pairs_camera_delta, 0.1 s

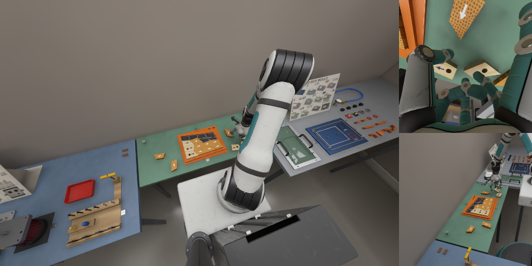R 289 32 947, 1 59 81, 97 19 -15, 48, tips 0 -47 146, 110 -36 130, 14 20 146, -15 20 147, 20 7 93. Base. Camera 867, 0 -56 -83

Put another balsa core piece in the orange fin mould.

position x=+42 y=+4 z=+4 rotation rx=+1.7 ry=+8.7 rz=+13.2 grip=+1 thumb thumb_x=+0 thumb_y=+0 thumb_z=+0 index index_x=+1 index_y=+0 index_z=-1 middle middle_x=+1 middle_y=+0 middle_z=+0 ring ring_x=+0 ring_y=-1 ring_z=+0 little little_x=+0 little_y=+0 little_z=+0
